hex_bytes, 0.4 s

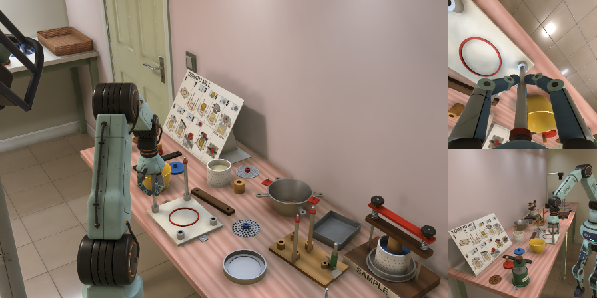R -246 944 1388, 2 100 1, -75 1 66, 11, tips 0 -14 146, 11 6 146, -11 6 146. Base. Camera 1043, 0 49 87, 100 0 0

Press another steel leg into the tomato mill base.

8017FD794800800800C3C80076F8028898527FF779851805800800800
